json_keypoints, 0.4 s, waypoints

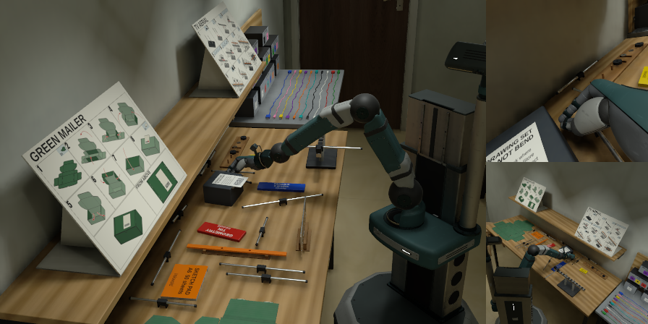R 493 -497 45, 85 -14 -51, -23 -97 -11, 0, tips 9 46 123, 17 52 125, 6 44 68. Base. Camera 1350 1112 1025, -45 -77 -45, -85 53 -7
{"arm": {"points": [390.8, -480.0, 106.5, 495.0, -487.4, 46.5, 490.4, -506.8, 44.4], "thumb": [9.3, 46.5, 122.7], "index": [16.8, 52.2, 125.4], "middle": [6.4, 43.5, 68.3]}, "base": [0.0, 0.0, 0.000]}

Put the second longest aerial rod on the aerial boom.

{"arm": {"points": [371.1, -467.6, 106.4, 475.6, -476.7, 47.1, 470.7, -495.9, 44.9], "thumb": [16.1, 54.3, 120.5], "index": [18.6, 40.7, 121.3], "middle": [6.4, 44.5, 66.3]}, "base": [-0.3, 0.0, -0.001]}
